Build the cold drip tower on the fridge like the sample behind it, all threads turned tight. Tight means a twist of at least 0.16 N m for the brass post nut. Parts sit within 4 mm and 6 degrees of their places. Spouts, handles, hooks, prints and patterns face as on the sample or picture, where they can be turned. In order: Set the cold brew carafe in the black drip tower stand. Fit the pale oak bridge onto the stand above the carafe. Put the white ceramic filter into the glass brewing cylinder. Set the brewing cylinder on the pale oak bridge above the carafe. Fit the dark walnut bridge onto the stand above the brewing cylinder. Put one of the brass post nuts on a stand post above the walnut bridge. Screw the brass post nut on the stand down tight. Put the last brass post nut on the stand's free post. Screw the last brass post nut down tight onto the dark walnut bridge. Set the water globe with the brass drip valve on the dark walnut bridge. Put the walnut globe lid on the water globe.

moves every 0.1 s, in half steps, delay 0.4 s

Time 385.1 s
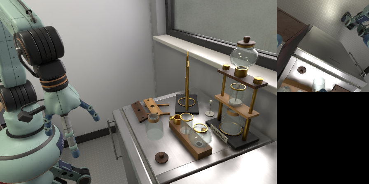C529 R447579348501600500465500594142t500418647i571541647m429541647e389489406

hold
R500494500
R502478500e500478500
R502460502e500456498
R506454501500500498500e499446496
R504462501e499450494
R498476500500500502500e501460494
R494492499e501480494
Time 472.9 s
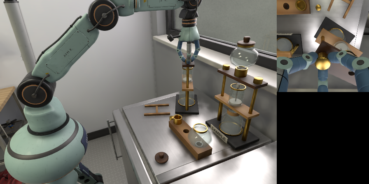C529 R552569447500600501529499596020t500482646i516509646m485509646e469510423

R498502500502608500500
R498502500502610500500
R500502500500612500500
R500502500500610500500
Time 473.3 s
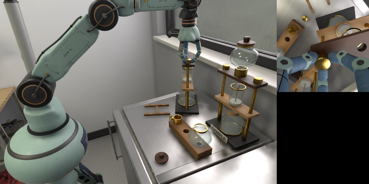C529 R552569447500600500591499542020t500482646i516509646m484509646e469510423

R498502500502608500500
R498502500502610500500
R500502500500610500500
R500502500500610500500
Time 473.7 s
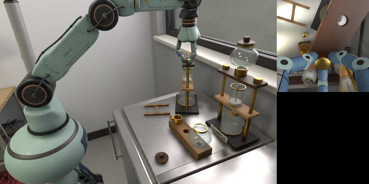C529 R552569447500600500592500461020t500482646i515509646m484509646e469510423

R500500500500608498500
R500500500500608500500
R500502500500610500500
R500502500500608498500
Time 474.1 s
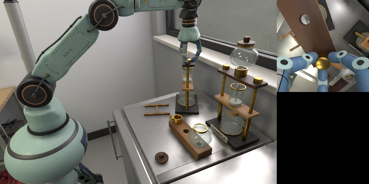C529 R552569447500600501533501406020t500482646i516509646m484509646e469510423

R500500500500600498500t500510495i492493496m509491495
R500500500500564500500
hold
R500500500500504500500
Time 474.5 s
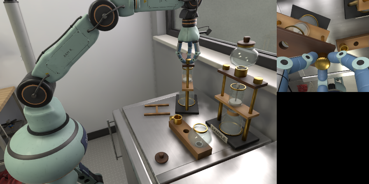C529 R552569447500600501452501412020t500482646i516509646m484508646e469510423

hold
hold
R500498500t500508497i494495497m507494497
R500494498t500503499i498498499m502498499
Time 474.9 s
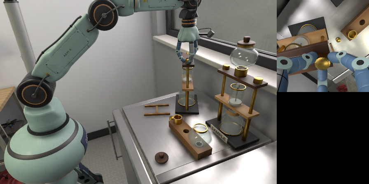C529 R552569447500600501417500444020t500482646i516509646m484508646e469510423

Rt500499500i501500500m499500500
R500496498500492500500t500497500i503502500m497501500
R500496498500454500500t500495500i504503500m496502500
R500496500500414500500t500495499i505503500m495504500
R500498500500394500500
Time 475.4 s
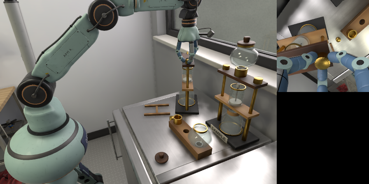C529 R552569447500600501417500445021t500481647i516509646m484508646e468510423

R500500500500392500500t500498500
R500500500500394500500m499501500
R502500500500390500500
R502500500500390500500
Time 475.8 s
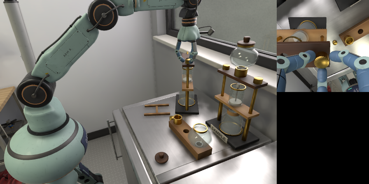C529 R552568447500600501440501420030t500476647i520511646m480510646e469510423

R500500500498390500500
R500500500498392500500
R500500502500392502500
R500500502500394502500
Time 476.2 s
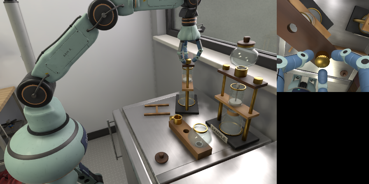C529 R552568447501600501518501402036t500474647i522513646m477513647e469510423

R500500500500390500500
R500500500500392500500
R500500500500390500500
R500500500500392500500
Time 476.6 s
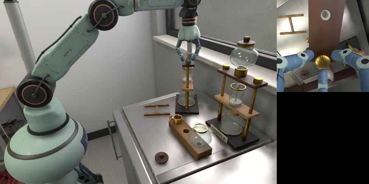C529 R552568447500600501584500446036t500474647i522513646m477513647e469510423

R500500500500392500500
R500500500498394500500
R500500500498392500500
R498500502500390500500
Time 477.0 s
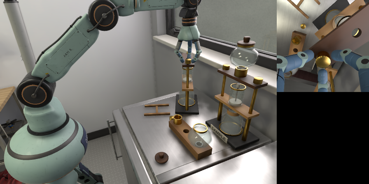C529 R552568447500600501597499526036t500474647i522513646m477513647e469510423

R498500500500392502500
R500500500498392500500
R500500500500392500500
R498500500500394500500
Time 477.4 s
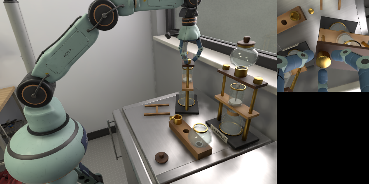C529 R552568447501600500546499589036t500474647i522513646m477513647e469510423

R500500498500392500500
R500500500498392500500
R500502500498392500500t500505500i496498500m504498500
R500502500500394500500
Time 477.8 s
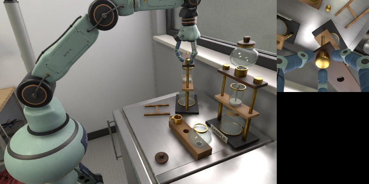C529 R552568447500600501466499594036t500474647i522513646m477513647e469510423

R500502500500402500500t500505500m504498500
R500502498500438500500t500505500i496498500m504498500
R500502500500478500500t500505500i496498500m504498500
Rt500500499i496498500m504498500
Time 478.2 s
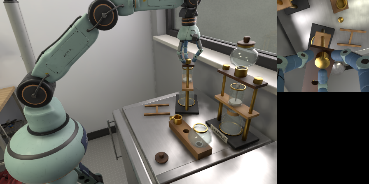C529 R552568447500600500408500538034t500475647i521512646m478513647e468510423

Rt500499499i496498500m500500499
Rt500505498i497498498m504497498
R500500500500508500500t500510497i493496496m508495496
R500500500500546500500i492496496m509495496
